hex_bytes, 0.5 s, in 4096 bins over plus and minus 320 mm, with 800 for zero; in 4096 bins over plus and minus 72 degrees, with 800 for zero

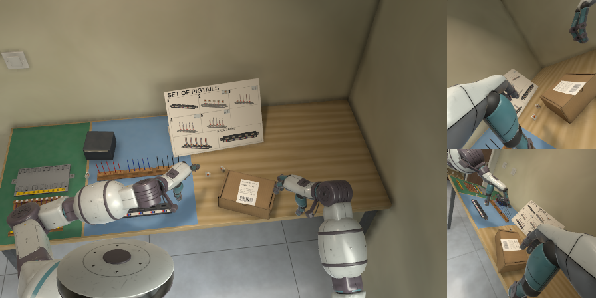R 256 1385 888, -10 99 11, -62 -15 77, 88, tips 21 4 154, 30 113 155, 5 113 155. L -116 1423 995, 22 91 36, -49 42 -76, 84, tips 21 14 151, 21 -126 154, 8 -54 93. Base. Camera 2403, 1 78 63, 100 -1 0

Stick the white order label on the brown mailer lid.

8007FB7FE8008008000008057AF7F77FD8587F77FF8547FE8008008008008008004B5800800800800800800800800800800800800
